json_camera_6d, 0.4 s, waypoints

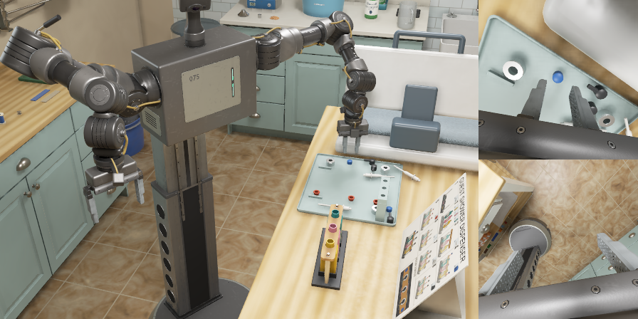R -292 115 1376, 3 85 53, -80 34 -49, 110. L 434 -40 2221, 3 85 53, 100 -5 2, 35. Base. Camera 1230, -3 -85 -53
{"right": {"position": [-0.292, 0.115, 1.376], "rotation": [0.598, 0.413, -0.687, -0.801, 0.337, -0.495], "gripper": 0.110}, "left": {"position": [0.434, -0.040, 2.221], "rotation": [-0.044, -0.531, 0.846, 0.999, -0.049, 0.021], "gripper": 0.035}, "base": [0.000, 0.000, 0.000]}

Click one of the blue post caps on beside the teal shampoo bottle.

{"right": {"position": [-0.292, 0.116, 1.375], "rotation": [0.598, 0.414, -0.686, -0.801, 0.337, -0.495], "gripper": 0.110}, "left": {"position": [0.435, 0.003, 2.246], "rotation": [-0.044, -0.531, 0.846, 0.999, -0.049, 0.021], "gripper": 0.035}, "base": [0.000, 0.000, 0.000]}
